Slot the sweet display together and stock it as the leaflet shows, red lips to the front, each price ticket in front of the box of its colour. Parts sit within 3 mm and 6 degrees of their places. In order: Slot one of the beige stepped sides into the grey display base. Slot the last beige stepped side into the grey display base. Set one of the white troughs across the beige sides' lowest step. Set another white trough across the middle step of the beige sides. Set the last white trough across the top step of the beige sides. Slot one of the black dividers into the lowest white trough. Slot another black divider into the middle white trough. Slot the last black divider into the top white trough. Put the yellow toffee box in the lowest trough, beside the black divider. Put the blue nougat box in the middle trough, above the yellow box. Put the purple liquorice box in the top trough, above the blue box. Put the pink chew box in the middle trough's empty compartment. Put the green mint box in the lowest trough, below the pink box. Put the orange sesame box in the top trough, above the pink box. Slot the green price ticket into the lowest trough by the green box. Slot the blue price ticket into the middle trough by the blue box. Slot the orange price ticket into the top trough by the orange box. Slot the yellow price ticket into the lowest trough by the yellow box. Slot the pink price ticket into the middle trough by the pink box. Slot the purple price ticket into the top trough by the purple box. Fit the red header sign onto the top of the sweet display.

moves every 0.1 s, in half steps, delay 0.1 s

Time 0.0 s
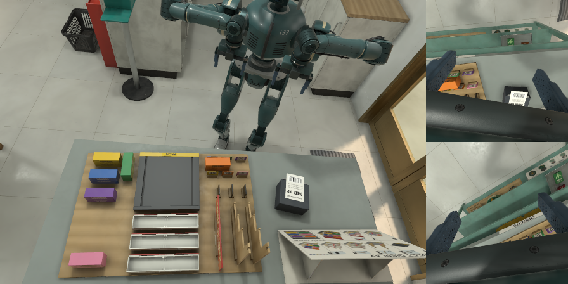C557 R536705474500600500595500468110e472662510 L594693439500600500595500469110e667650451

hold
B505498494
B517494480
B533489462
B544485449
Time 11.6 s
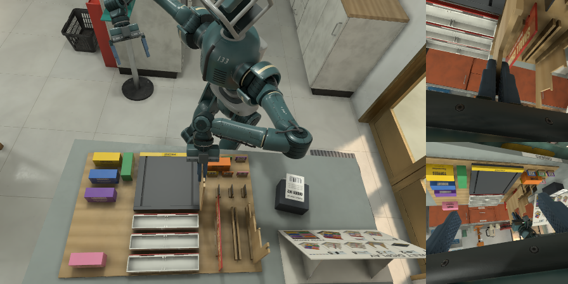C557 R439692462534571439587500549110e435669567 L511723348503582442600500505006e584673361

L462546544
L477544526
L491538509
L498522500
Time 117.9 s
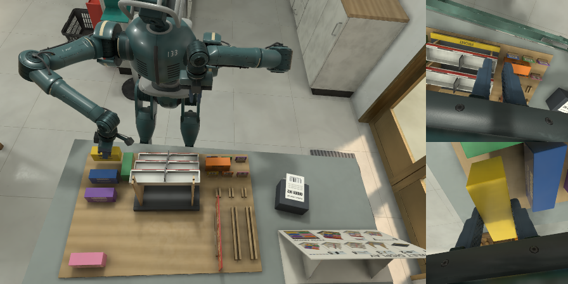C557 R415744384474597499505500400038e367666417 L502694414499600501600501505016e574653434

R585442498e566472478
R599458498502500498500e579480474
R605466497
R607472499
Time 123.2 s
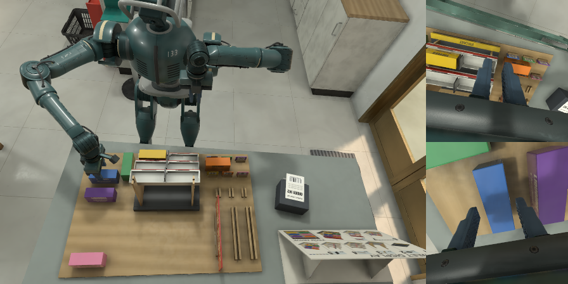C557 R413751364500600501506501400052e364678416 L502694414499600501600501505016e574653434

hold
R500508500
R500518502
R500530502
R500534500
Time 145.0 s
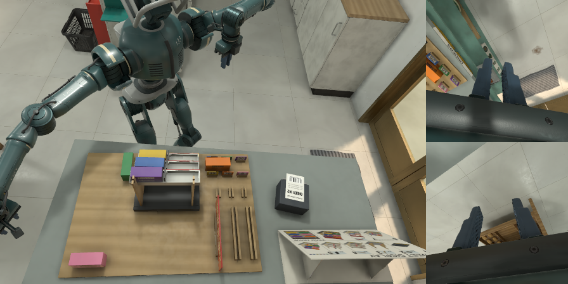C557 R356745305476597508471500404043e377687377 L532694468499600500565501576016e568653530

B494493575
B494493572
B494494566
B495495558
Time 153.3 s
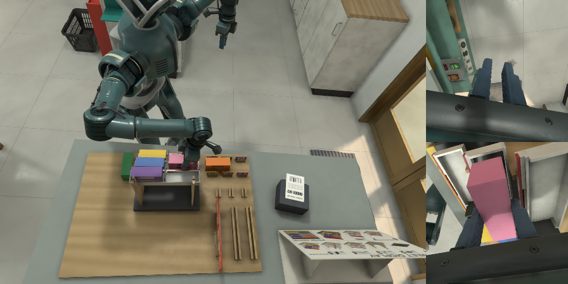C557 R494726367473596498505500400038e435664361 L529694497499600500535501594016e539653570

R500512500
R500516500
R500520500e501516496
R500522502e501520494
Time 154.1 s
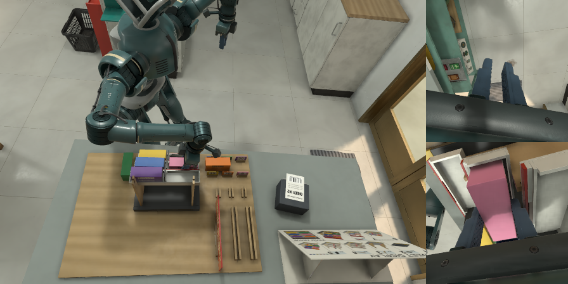C557 R494732367473596498505500400038e436668360 L529694497499600500535501594016e539653570

hold
hold
R498502500500500502510
R498502500500500502505
hold
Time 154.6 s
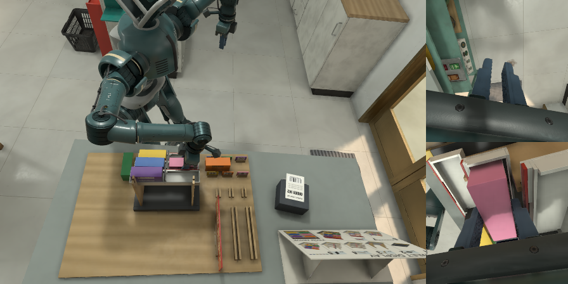C557 R494732367473596499505500400044e435668360 L529694497499600500535501594016e539653570

hold
R500490500
R500472500
R500456500500500498500
R500446502
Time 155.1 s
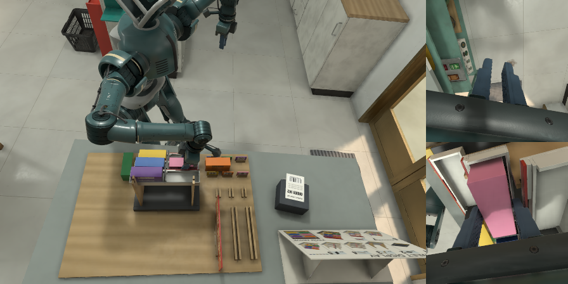C557 R494730367473596498505500400043e435667360 L529694497499600500535501594016e539653570

R500448502
R500460502
R498476500
hold
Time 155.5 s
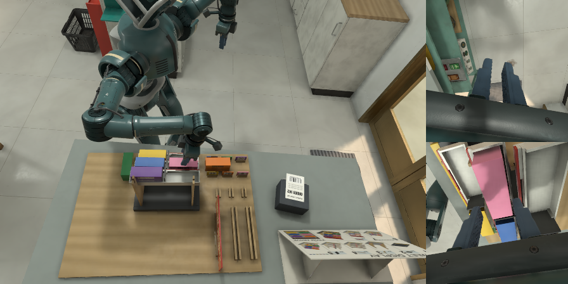C557 R494720368474597498505500400043e434665361 L529694497499600500535501594016e539653570

R500498500
hold
hold
R500496500e498490502 L500496500
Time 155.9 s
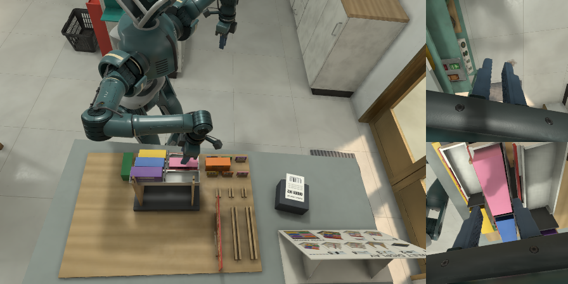C557 R494718368474596498505500400043e434664361 L529694497499600500535501594016e539653570

R500482500e498478502 L500482500e500484500
R500464500e498466500 L500466500e500468500
R500454500e498458500 L500452500e500456500
R500448498e498454500 L500446500e498452498
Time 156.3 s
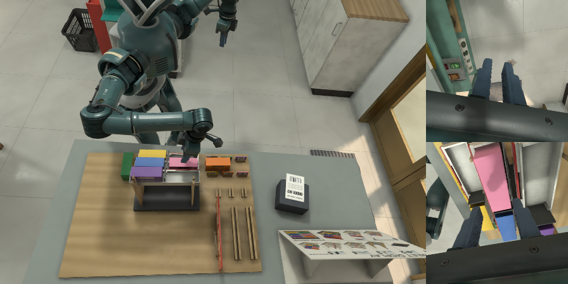C557 R494714368474596498505500400043e434660361 L529690497499600500535501594016e539650570

R500452500e498456500 L500452500e500456500
R500458500e498458500 L500460500e500458500
R500470500e500462498 L500470500e502462502
R500484500e500474498 L500484500e502474502
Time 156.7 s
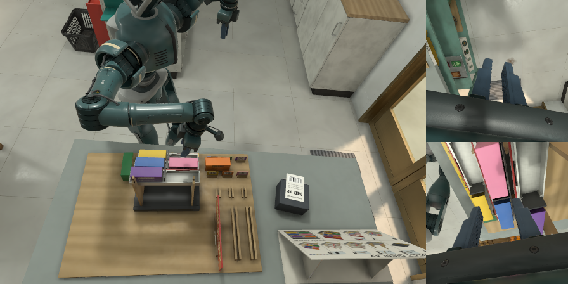C557 R494704368474596498505500400043e434651361 L529680497499600500535501594016e539640570

L500496500
hold
hold
hold
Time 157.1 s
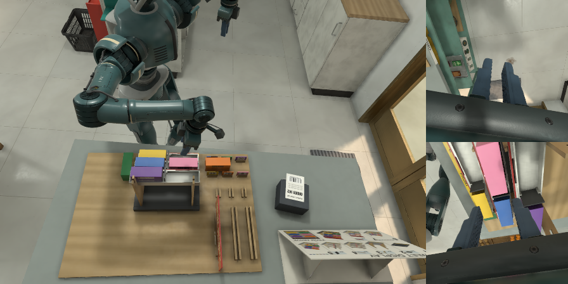C557 R494703368474596498505500400043e434648361 L529678497499600500535501594016e539637570

B500500499
B505503490
B514508474
B524513456
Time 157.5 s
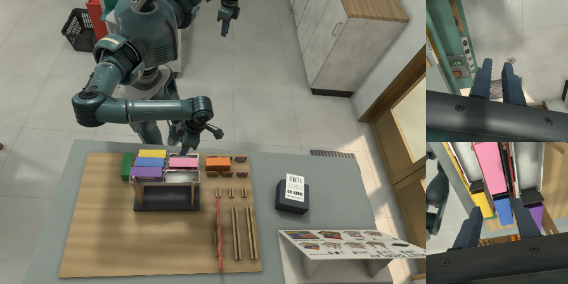C557 R492702367474597499503500400043e434648361 L530677496499600500537501593016e540637569

R506502499500500500500 B530516444
B532517441
B529516447
B522512460
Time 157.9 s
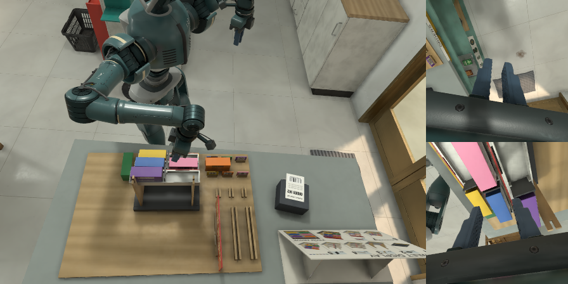C557 R487703361474597503488500401043e427648364 L544678482499600500551501586016e564637554

R498498500 B511506478
B506504487
B509509479
B517516461
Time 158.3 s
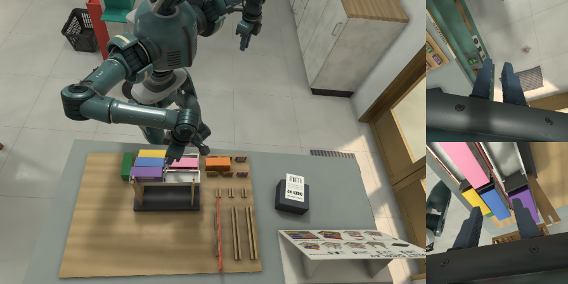C557 R483702359475597505481500402043e424648366 L549678475499600500557500582016e576637544

B524522446
B528524440
B526523444
B520518456
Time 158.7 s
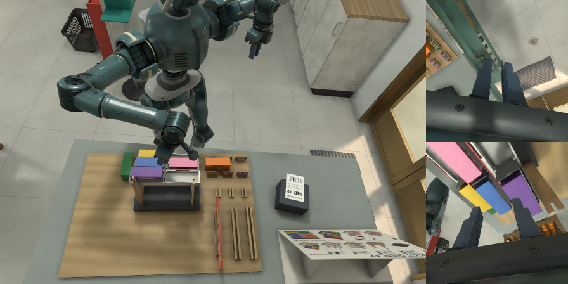C557 R477702357475597508466499406043e419648373 L559678463499600500569501573016e594637529

B511511475
B505505488
B505508484
B510516468
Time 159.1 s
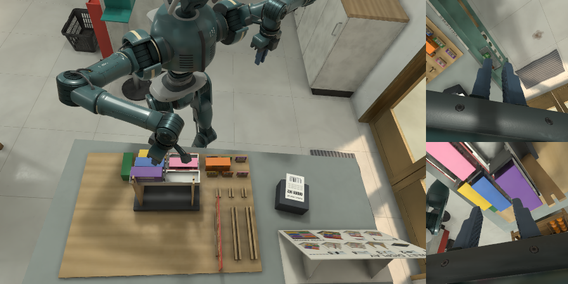C557 R473702357476597510459500409043e417648378 L563678456499600500574501567016e605637517

B516524453
L506502499 B520527445
B520527445
B517524452
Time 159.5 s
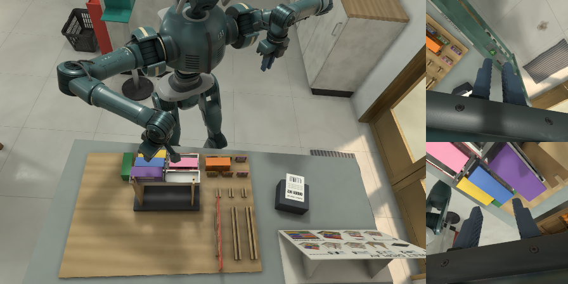C557 R467702360478597513447499415043e414648387 L570678446499600500582501557016e618637503

B512518466
B506509482
B503505490
B503509483
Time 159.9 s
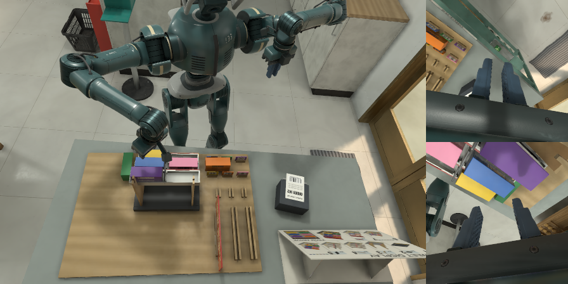C557 R464702362479597515440499420043e413648396 L574678439499600500587501549016e628637488

B507518469
B510526457
B512530452
B511530451
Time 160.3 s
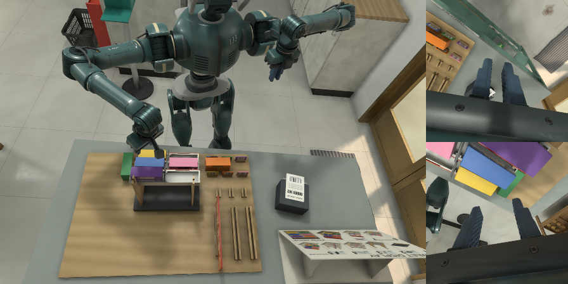C557 R460702367481597517432500426043e413648403 L577678433499600500591501541016e634637479

B510526456
B508520466
B505512480
B502505490
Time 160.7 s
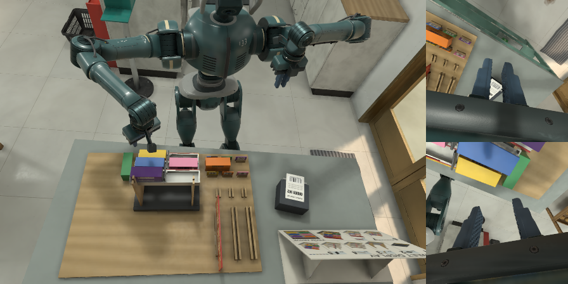C557 R457702374483597519424499435043e415648416 L581678425499600501595501530016e644637463

B501506488
B502514475
B503523461
B504529453
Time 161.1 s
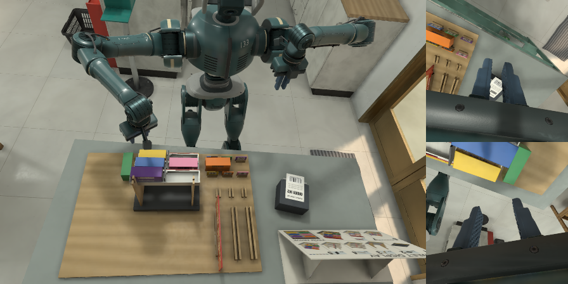C557 R454702378484597520421500439043e415648421 L580677422500600501597500524016e646637457

B505531450
B505529452
B504524460
B502517472
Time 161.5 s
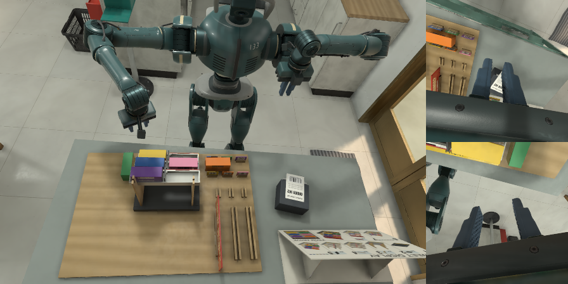C557 R452702389487597522413500451043e419648437 L584678415499600501599501511016e653637440

B501508486
hold
hold
hold
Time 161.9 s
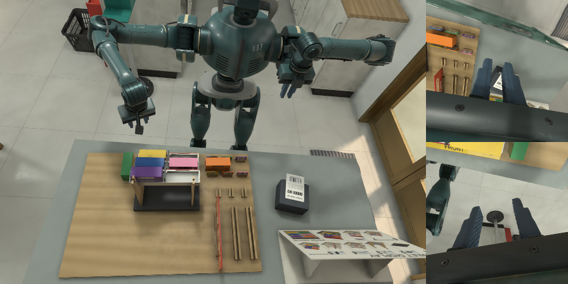C557 R452702392488597523411500454043e421648443 L584678413499600501600501507016e655637434

hold
hold
hold
hold
R488498490495508497509
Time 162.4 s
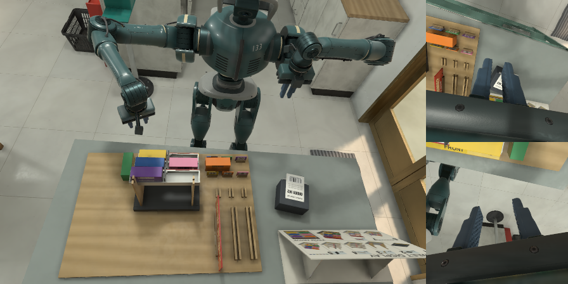C557 R452702392488597523411500454043e421648443 L584678413499600501600501507016e655637434

R474500477489518495500
R463520469485524494500
R461544465483526492500
R461566465483528494500
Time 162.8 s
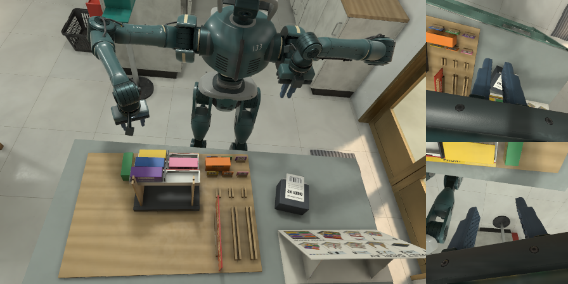C557 R447704388493598518407500464052e419650445 L584678413499600501600501507016e655637434

R463580467483526494500
R467584470485522496500e487542506
R470582474488520498500
R477574481490516499500
